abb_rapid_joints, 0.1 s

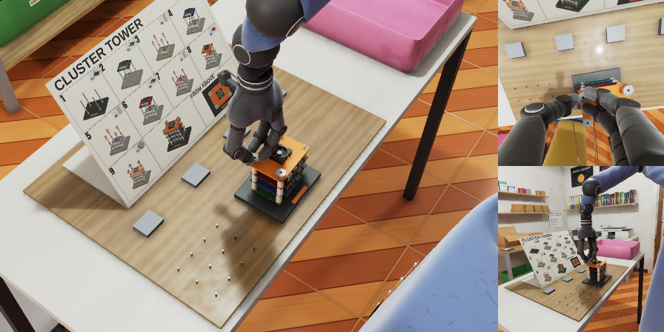R joints 128 20 -114 126 -60 22 -82, 558 11 148, -1 2 -100, 13 -99 -2, 4, tips 0 -13 177, 15 13 178, -15 12 178. Torso joints 554. Camera -79 463 1088, 51 -35 -78, -57 -82 0
MoveAbsJ [127.7,19.6,-114.1,126.4,-59.8,22.4,-81.9], vmax, fine, tool0;
g_MoveTo 3.6;
Set_thumb [0.0,-13.5,176.6];
Set_index [15.2,12.9,178.0];
Set_middle [-15.2,12.4,178.0];
Set_torso [554.4];

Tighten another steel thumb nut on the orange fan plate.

MoveAbsJ [128.8,19.3,-115.6,126.7,-57.8,22.7,-106.2], vmax, fine, tool0;
g_MoveTo 3.4;
Set_thumb [0.0,-13.8,176.8];
Set_index [15.2,12.5,177.9];
Set_middle [-15.2,11.7,178.0];
Set_torso [555.2];
